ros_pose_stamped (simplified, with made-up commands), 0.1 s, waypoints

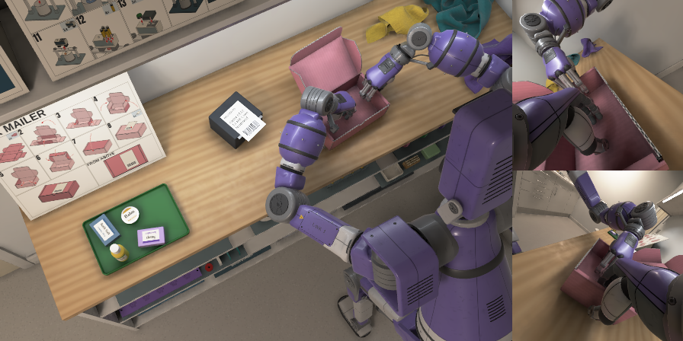R 554 -112 33, 1 13 -99, -13 98 13, 23, tips 15 27 123, 23 65 125, 6 65 124, -10 42 57. L 533 17 18, 0 1 -100, -13 99 1, 37, tips 15 -21 124, 24 -73 125, 6 -71 125, -10 -40 66. Base. Camera 42 575 1367, 32 -18 -93, -47 -89 1
right_pose: {position: {x: 0.5537, y: -0.1124, z: 0.0332}, orientation: {x: -0.064, y: 0.996, z: 0.065, w: 0.010}}
right_gripper: {position: 0.0232}
right_thumb: {thumb_x: 0.0153, thumb_y: 0.0267, thumb_z: 0.1233}
right_index: {index_x: 0.0231, index_y: 0.0651, index_z: 0.1252}
right_middle: {middle_x: 0.0062, middle_y: 0.0647, middle_z: 0.1244}
right_ring: {ring_x: -0.0102, ring_y: 0.0425, ring_z: 0.0567}
left_pose: {position: {x: 0.5330, y: 0.0170, z: 0.0175}, orientation: {x: -0.065, y: 0.998, z: 0.003, w: 0.000}}
left_gripper: {position: 0.0367}
left_thumb: {thumb_x: 0.0151, thumb_y: -0.0206, thumb_z: 0.1244}
left_index: {index_x: 0.0239, index_y: -0.0735, index_z: 0.1254}
left_middle: {middle_x: 0.0061, middle_y: -0.0712, middle_z: 0.1253}
left_ring: {ring_x: -0.0103, ring_y: -0.0400, ring_z: 0.0660}
base: {forward: 0.0000, left: 0.0000, turn_left: 0.000}

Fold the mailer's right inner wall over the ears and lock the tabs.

right_pose: {position: {x: 0.5527, y: -0.1153, z: 0.0187}, orientation: {x: -0.066, y: 0.996, z: 0.063, w: -0.006}}
right_gripper: {position: 0.0310}
right_thumb: {thumb_x: 0.0153, thumb_y: 0.0237, thumb_z: 0.1243}
right_index: {index_x: 0.0231, index_y: 0.0696, index_z: 0.1253}
right_middle: {middle_x: 0.0062, middle_y: 0.0688, middle_z: 0.1245}
right_ring: {ring_x: -0.0101, ring_y: 0.0399, ring_z: 0.0707}
left_pose: {position: {x: 0.5336, y: 0.0197, z: 0.0055}, orientation: {x: -0.064, y: 0.998, z: 0.018, w: -0.004}}
left_gripper: {position: 0.0395}
left_thumb: {thumb_x: 0.0156, thumb_y: -0.0201, thumb_z: 0.1245}
left_index: {index_x: 0.0243, index_y: -0.0781, index_z: 0.1265}
left_middle: {middle_x: 0.0062, middle_y: -0.0724, middle_z: 0.1253}
left_ring: {ring_x: -0.0103, ring_y: -0.0400, ring_z: 0.0662}
base: {forward: -0.0001, left: -0.0001, turn_left: -0.001}
